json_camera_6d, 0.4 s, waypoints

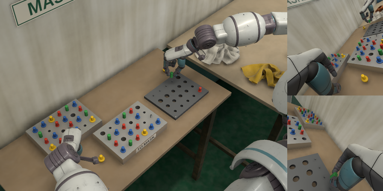R 133 -109 1651, -8 69 72, -98 -19 7, 2, tips 21 41 153, 25 71 155, 9 55 83. L -252 208 1303, -5 51 86, 12 86 -50, 11, tips 21 -36 153, 23 -80 155, 9 -54 93. Base. Camera 2031, 1 -69 -72
{"right": {"position": [0.133, -0.109, 1.651], "rotation": [-0.188, 0.701, -0.688, -0.979, -0.190, 0.074], "gripper": 0.002, "thumb": [0.021, 0.041, 0.153], "index": [0.025, 0.071, 0.155], "middle": [0.009, 0.055, 0.083]}, "left": {"position": [-0.252, 0.208, 1.303], "rotation": [0.991, -0.082, 0.103, 0.123, 0.858, -0.499], "gripper": 0.011, "thumb": [0.021, -0.036, 0.153], "index": [0.023, -0.080, 0.155], "middle": [0.009, -0.054, 0.093]}, "base": [0.000, 0.000, 0.000]}

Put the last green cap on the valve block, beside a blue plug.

{"right": {"position": [0.068, -0.004, 1.541], "rotation": [-0.189, 0.702, -0.686, -0.979, -0.189, 0.077], "gripper": 0.000, "thumb": [0.022, 0.046, 0.152], "index": [0.025, 0.066, 0.154], "middle": [0.009, 0.055, 0.083]}, "left": {"position": [-0.252, 0.209, 1.303], "rotation": [0.991, -0.083, 0.103, 0.123, 0.858, -0.498], "gripper": 0.011, "thumb": [0.021, -0.036, 0.153], "index": [0.023, -0.080, 0.154], "middle": [0.008, -0.054, 0.093]}, "base": [0.000, 0.000, 0.000]}
